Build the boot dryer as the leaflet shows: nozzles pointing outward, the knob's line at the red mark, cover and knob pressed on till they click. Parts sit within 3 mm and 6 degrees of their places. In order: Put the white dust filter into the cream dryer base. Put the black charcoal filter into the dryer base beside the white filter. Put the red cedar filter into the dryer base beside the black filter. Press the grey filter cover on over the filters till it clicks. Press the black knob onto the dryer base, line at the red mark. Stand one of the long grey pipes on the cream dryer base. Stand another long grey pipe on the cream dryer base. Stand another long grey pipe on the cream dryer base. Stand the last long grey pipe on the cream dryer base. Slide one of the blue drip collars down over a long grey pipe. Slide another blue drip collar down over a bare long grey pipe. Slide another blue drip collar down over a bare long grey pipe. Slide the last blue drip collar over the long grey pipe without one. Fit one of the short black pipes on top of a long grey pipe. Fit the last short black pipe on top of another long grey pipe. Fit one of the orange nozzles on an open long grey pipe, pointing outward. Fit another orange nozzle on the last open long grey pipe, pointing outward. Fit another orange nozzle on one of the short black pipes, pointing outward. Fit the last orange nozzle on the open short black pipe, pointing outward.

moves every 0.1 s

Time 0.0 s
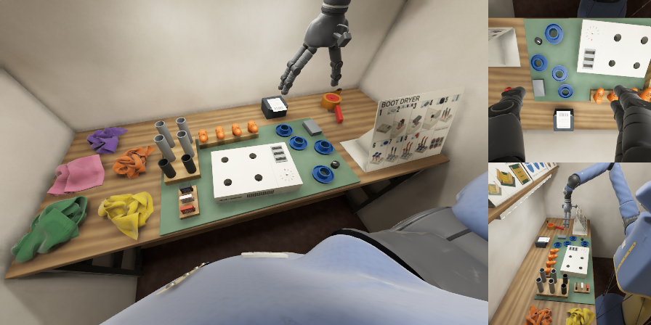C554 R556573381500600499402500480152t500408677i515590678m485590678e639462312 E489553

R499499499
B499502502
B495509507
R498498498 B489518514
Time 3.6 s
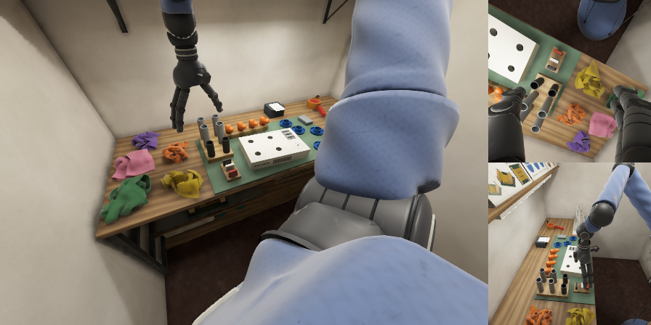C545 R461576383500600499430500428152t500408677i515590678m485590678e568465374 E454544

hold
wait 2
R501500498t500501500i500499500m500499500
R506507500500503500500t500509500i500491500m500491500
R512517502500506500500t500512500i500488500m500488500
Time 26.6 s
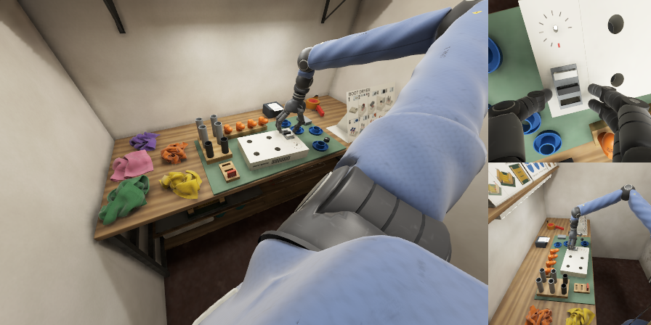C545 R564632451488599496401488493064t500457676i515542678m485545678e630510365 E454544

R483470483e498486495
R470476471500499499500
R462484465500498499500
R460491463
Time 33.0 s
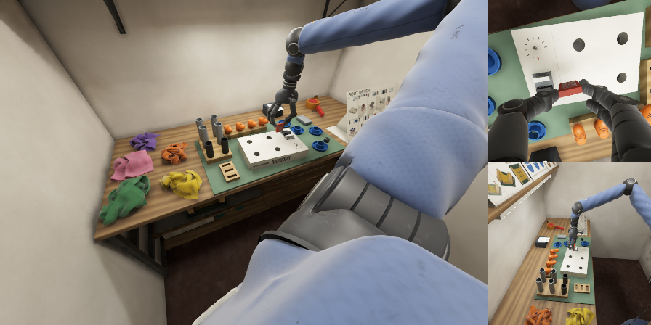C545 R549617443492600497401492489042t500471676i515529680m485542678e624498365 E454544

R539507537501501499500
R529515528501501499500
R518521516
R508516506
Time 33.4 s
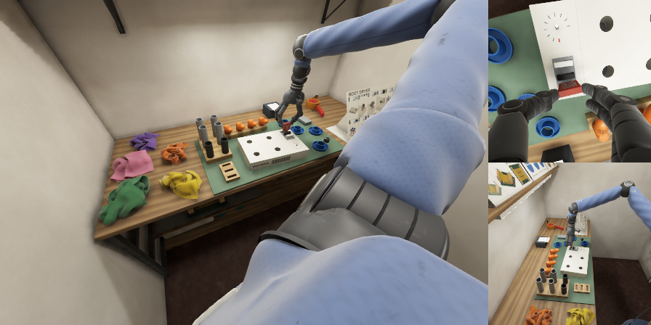C545 R562625455493600497401493490042t500471676i515529680m485542678e623502367 E454544

hold
hold
hold
R499500502500502501500
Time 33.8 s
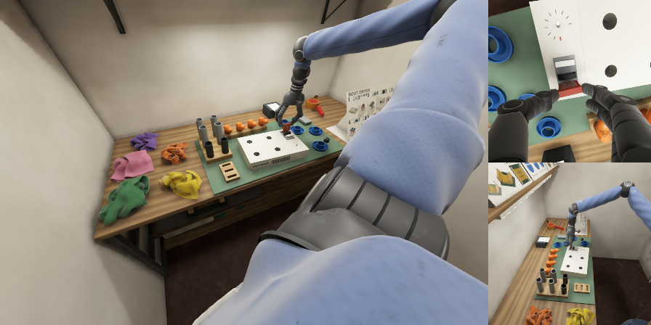C545 R563625456493600498401493490042t500471676i515529680m485542678e624503368 E454544

R499502505500503502500
R499502505500503502500
R499500503500502502500
R499500501
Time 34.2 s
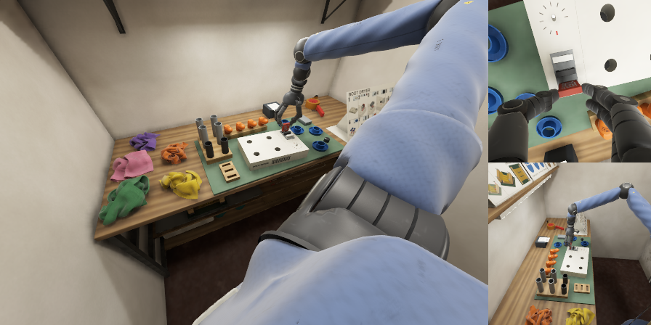C545 R562627458490599498401490494042t500471676i515529680m485542678e624506369 E454544

R500501499500501501500
R500503499
R500504499
hold
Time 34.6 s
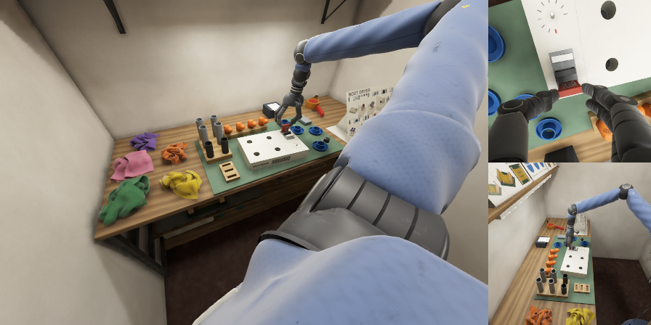C545 R562629458490599497401489495042t500471676i515529680m485542678e624507369 E454544

hold
hold
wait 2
R500509499
R500519499
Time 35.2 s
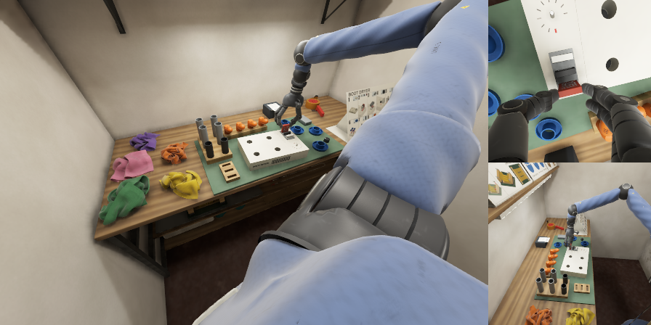C545 R562630459490599498401489495042t500471676i515529680m485542678e625508370 E454544

R500520498
R500513498
R500505498
hold
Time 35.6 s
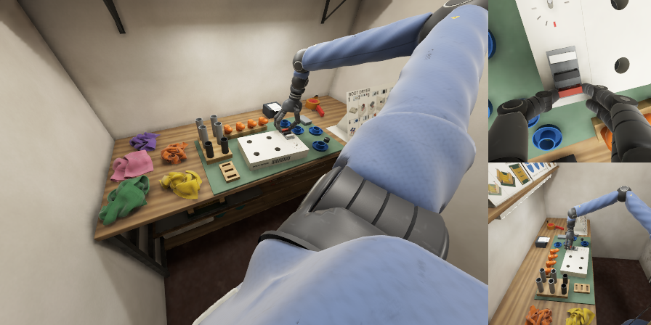C545 R562637458490599497401490495042t500471676i515529680m485542678e625512371 E454544

Rt500498501
hold
Rt500499501i500494499
R500499498t500501500i500499500
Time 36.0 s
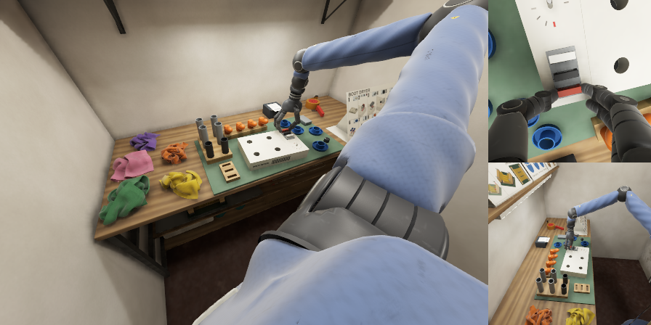C545 R562637458490599498401490495043t500470677i515528680m485542678e625512371 E454544

R500498498t500501499i500502500m500501500
R500497498t500499499i500503500m500503500
R500496498t500498500i500504500m500504500
Rt500496500i500504500m500505500
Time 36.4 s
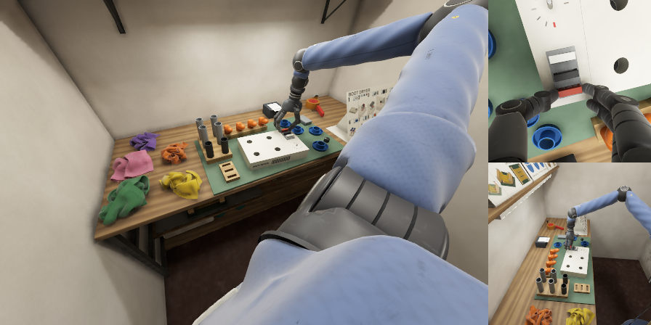C545 R562636458490599498401490495045t500469676i515531680m485543678e625512371 E454544

Rt500489500i500513499m500508500
Ri500510498m500505500
Rt500492500i500507498m500501500
R501496499t500494500i500504499m500499500
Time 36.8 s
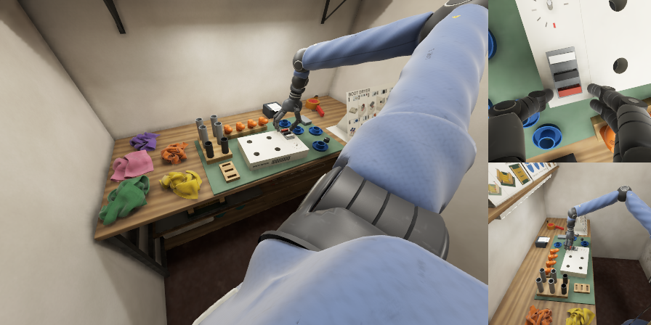C545 R562636458490599498401489495063t500459676i515541679m485550678e625512371 E454544

R502485500500499500500t500491501i500507500m500503500e495493501
R505475504m500501500
R515474516500496499500t500495500i500505500m500499500
R526483529500494498500m500498500
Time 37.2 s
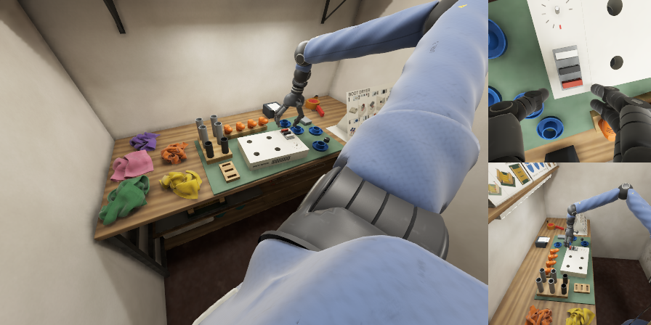C545 R565628462490599497401490492076t500451677i515548678m485550678e623506371 E454544

R532494537501493498500
R533501538501493498500
R533504535502492497500e478509521
R530505532502492497500
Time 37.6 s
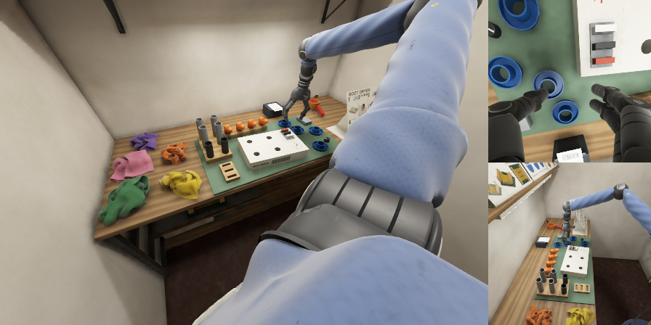C545 R579628477493600497402493482076t500450676i515549678m485549678e614506377 E454544

R529506530502492498500
R527506530502493498500
R527507529502493497500
R526507528502493497500
